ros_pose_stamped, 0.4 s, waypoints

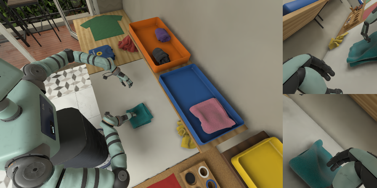R 469 -37 825, 27 10 -96, 96 4 27, 49, tips 13 8 104, 18 71 105, 4 70 105. L 529 172 901, 13 -24 -96, -69 68 -26, 29, tips 12 -19 104, 18 -60 106, 3 -60 105. Base. Camera 405 -358 1696, 21 46 -86, 92 -39 1
right_pose: {position: {x: 0.4688, y: -0.0374, z: 0.8251}, orientation: {x: 0.681, y: 0.718, z: 0.130, w: 0.064}}
right_gripper: {position: 0.0494}
right_thumb: {thumb_x: 0.0127, thumb_y: 0.0083, thumb_z: 0.1044}
right_index: {index_x: 0.0180, index_y: 0.0706, index_z: 0.1054}
right_middle: {middle_x: 0.0038, middle_y: 0.0699, middle_z: 0.1054}
left_pose: {position: {x: 0.5288, y: 0.1716, z: 0.9014}, orientation: {x: -0.377, y: 0.916, z: -0.138, w: 0.014}}
left_gripper: {position: 0.0288}
left_thumb: {thumb_x: 0.0122, thumb_y: -0.0187, thumb_z: 0.1045}
left_index: {index_x: 0.0176, index_y: -0.0602, index_z: 0.1057}
left_middle: {middle_x: 0.0030, middle_y: -0.0600, middle_z: 0.1053}
base: {forward: 0.0000, left: 0.0000, turn_left: 0.000}

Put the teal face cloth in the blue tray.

right_pose: {position: {x: 0.4696, y: -0.0365, z: 0.8019}, orientation: {x: 0.683, y: 0.716, z: 0.131, w: 0.064}}
right_gripper: {position: 0.0481}
right_thumb: {thumb_x: 0.0127, thumb_y: 0.0103, thumb_z: 0.1044}
right_index: {index_x: 0.0179, index_y: 0.0682, index_z: 0.1054}
right_middle: {middle_x: 0.0038, middle_y: 0.0685, middle_z: 0.1054}
left_pose: {position: {x: 0.5289, y: 0.1717, z: 0.9014}, orientation: {x: -0.377, y: 0.916, z: -0.138, w: 0.014}}
left_gripper: {position: 0.0287}
left_thumb: {thumb_x: 0.0124, thumb_y: -0.0191, thumb_z: 0.1045}
left_index: {index_x: 0.0176, index_y: -0.0603, index_z: 0.1056}
left_middle: {middle_x: 0.0030, middle_y: -0.0601, middle_z: 0.1053}
